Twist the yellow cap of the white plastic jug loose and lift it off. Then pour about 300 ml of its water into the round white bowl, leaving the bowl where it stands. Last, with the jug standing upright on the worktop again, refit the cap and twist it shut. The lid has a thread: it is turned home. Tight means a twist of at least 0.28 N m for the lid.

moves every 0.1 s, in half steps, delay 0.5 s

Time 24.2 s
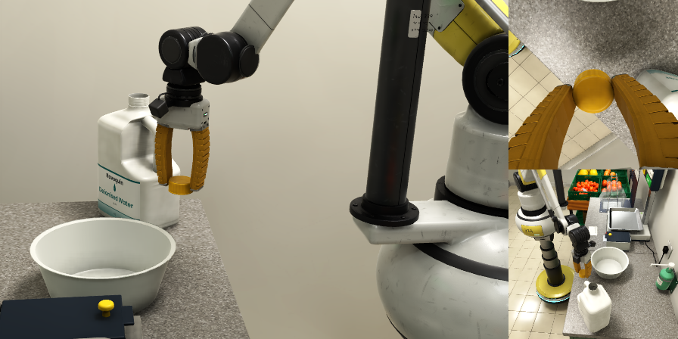C520 R472646600499600500407499536044e528510558

R500520500500500500500
R500510500500500500534
R500504500
hold
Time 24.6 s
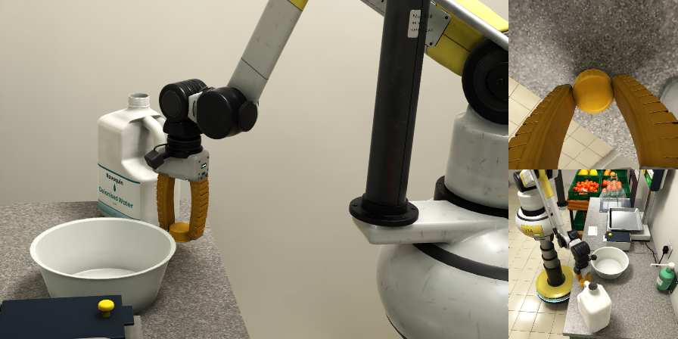C520 R473667600500600500412500547044e522525562

hold
hold
hold
hold
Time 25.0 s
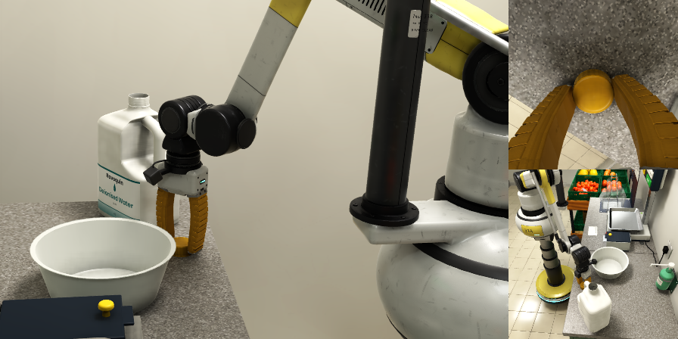C520 R473671600500600500412500547044e521527563

hold
hold
R499496502
R498490501
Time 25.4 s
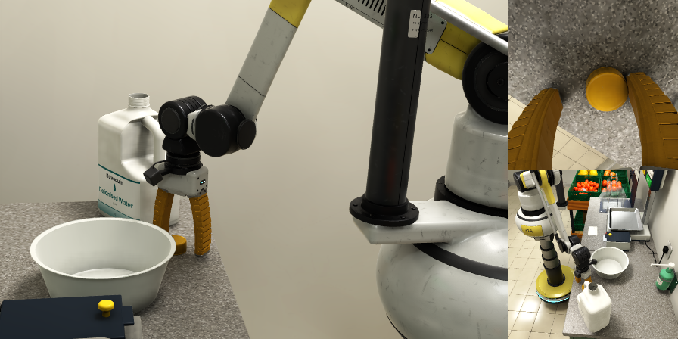C520 R473671600500600500412500547076e521527563

R496482501
R496480501
R497482503
R497486503
